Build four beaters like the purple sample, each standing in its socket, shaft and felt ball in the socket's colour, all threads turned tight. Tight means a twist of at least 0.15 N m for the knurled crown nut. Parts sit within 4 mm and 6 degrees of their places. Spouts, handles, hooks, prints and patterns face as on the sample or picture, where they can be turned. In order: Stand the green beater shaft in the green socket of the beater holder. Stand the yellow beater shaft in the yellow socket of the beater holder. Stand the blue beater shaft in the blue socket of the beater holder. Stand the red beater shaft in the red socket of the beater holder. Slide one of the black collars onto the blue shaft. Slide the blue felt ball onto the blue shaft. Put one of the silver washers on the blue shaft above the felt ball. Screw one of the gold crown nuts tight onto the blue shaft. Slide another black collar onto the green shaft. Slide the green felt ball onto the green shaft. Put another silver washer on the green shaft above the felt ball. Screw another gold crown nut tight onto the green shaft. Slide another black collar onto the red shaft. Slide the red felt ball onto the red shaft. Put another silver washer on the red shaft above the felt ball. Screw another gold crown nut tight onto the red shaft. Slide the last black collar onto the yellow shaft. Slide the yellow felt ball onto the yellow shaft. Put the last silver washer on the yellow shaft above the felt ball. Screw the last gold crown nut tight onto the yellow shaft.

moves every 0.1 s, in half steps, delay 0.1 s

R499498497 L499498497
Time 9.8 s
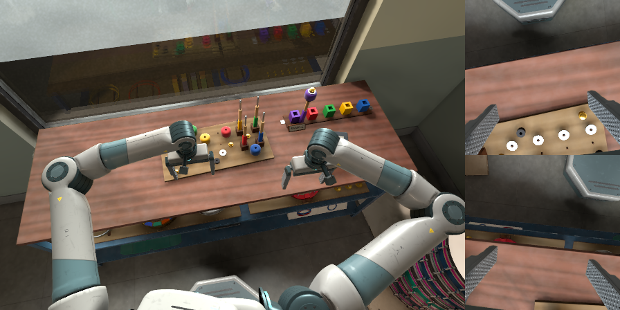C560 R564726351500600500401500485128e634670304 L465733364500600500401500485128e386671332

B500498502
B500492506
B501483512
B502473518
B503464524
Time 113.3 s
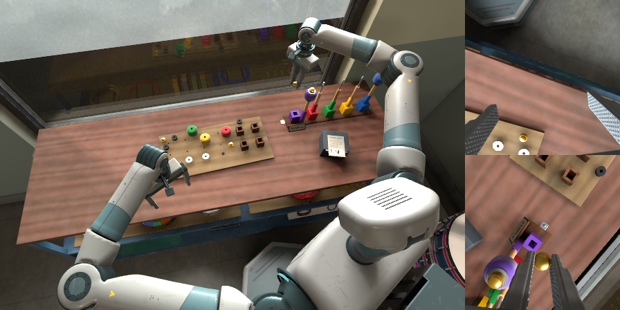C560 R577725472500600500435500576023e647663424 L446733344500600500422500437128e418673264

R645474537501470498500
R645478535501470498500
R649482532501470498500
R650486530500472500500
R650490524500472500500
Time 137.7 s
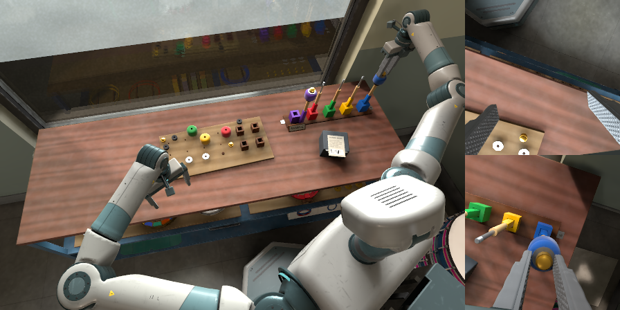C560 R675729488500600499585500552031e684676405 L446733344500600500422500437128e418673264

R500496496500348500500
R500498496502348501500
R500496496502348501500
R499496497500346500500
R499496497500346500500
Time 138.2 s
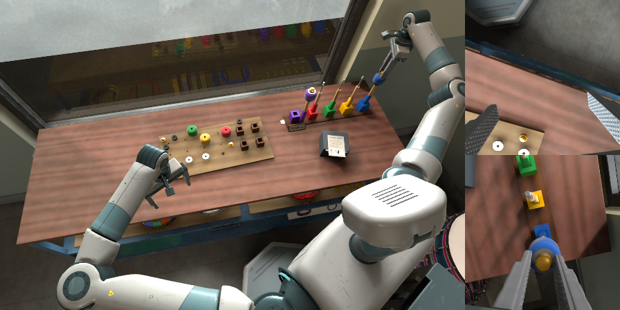C560 R675729488500600500488500599031e685675404 L446733344500600500422500437128e418672264

R499498497500346500500
R499498497500348500500
R502498496500348500500
R500496496500348500500
R500496496500354500500
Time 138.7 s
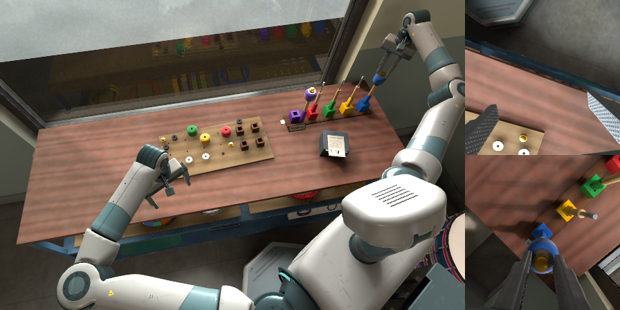C560 R675729488500600500413500549031e685676405 L446733344500600500422500437128e418672264

R499496497500394500500
R499496497500438500500
hold
R499496497501492498469
hold
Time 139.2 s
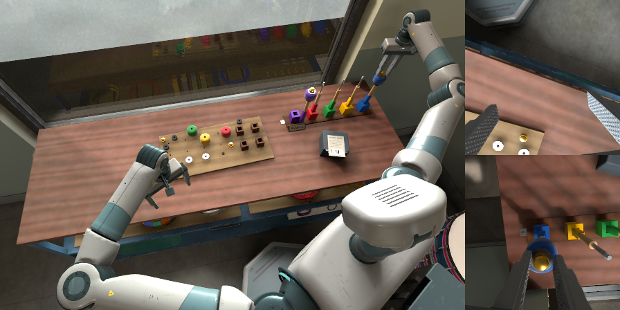C560 R675729488500600500400500503023e685676405 L446733344500600500422500437128e418672264

hold
hold
R502498496
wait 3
R500498496500546500500
R499498497500592500500
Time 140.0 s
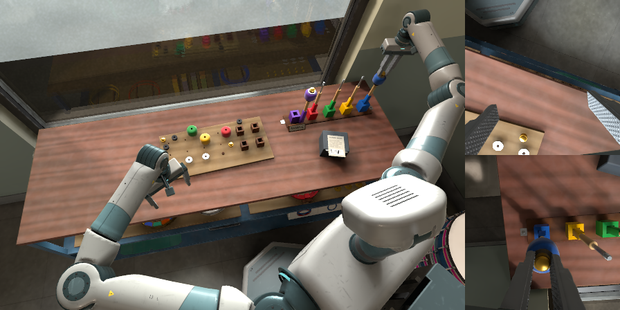C560 R675729488500600500400500507022e685676405 L446733344500600500422500437128e418672264

R499498497500632500500
R499498497500646500500
R500498496500650500500
R502498496500650500500
R502498496500652500500
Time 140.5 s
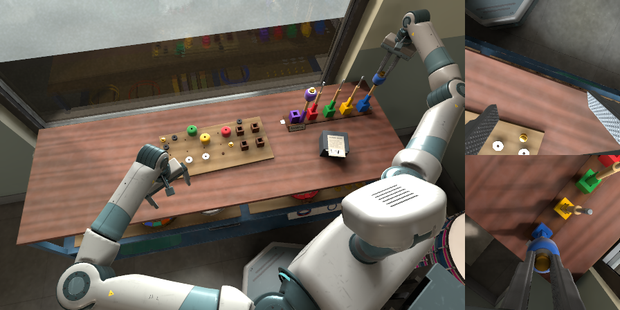C560 R675729488500600500447500585022e685676405 L446733344500600500422500437128e418672264

R502498496500652500500
R500498496500652500500
R500498496500652500500
R500498496498652499500
R500498496498652499500
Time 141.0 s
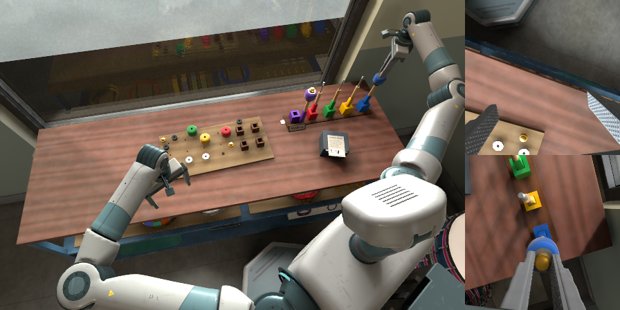C560 R675729489500600500546500589022e685676405 L446733344500600500422500437128e418672264

R500498496498652499500
R498498495500652500500
R498498495500652500500
R500498496500652500500
R500498496499652502500e498496504
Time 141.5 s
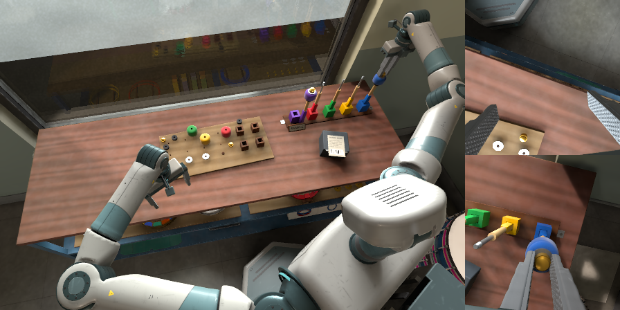C560 R675729488500600500600500505022e685677405 L446733344500600500422500437128e418672264

R500498496500652500500
R500498496500652500500
R500498496500652500500
R499498497500652500500
R499498497500652500500
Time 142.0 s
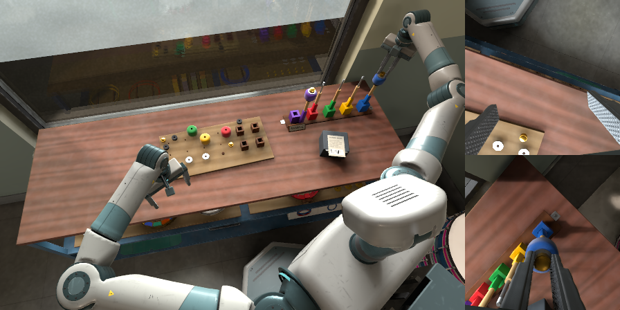C560 R675729488500600500555500417022e685676405 L446733344500600500422500437128e418672264

R499498497500652500500
R500498496500652500500
R500498496500652500500
R500498496498652499500
R500498496498652499500
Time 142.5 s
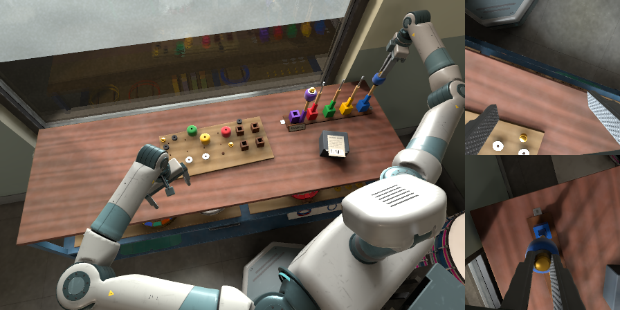C560 R675729488500600501456501410022e685677404 L446733344500600500422500437128e418672264

R500498496497644501500
R500498496500610500500
R500498496500568500510
R500498496500532500509
hold
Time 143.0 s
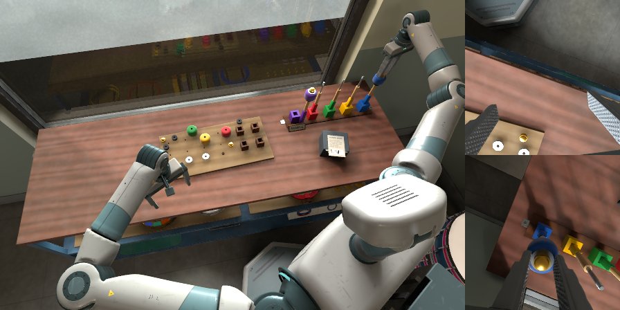C560 R675729488501600500409501459031e685677405 L446733344500600500422500437128e418672264

hold
hold
hold
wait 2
R499498497500454500500
R499498497500408500500
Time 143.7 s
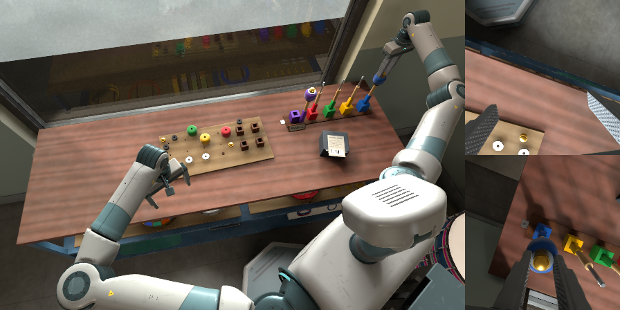C560 R675729488500600500413500451031e685677405 L446733344500600500422500437128e418672264

R499496497500368500500
R500496496500354500500
R500496496500350500500
R500496496500348500500
R500496496500348500500
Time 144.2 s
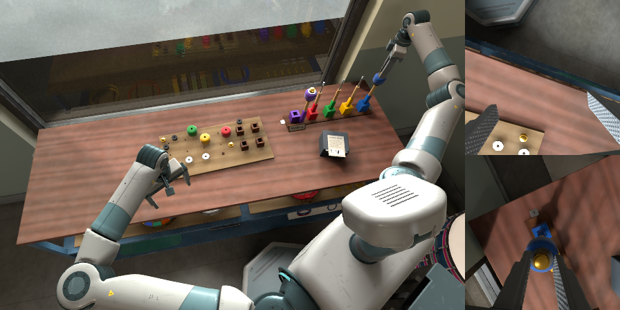C560 R675729488500600500482500402031e685677405 L446733344500600500422500437128e418672264

R499496497500346500500
R499498497500346500500
R499498497500346500500
R502498496500348500500
R502496496500348500500e498494504
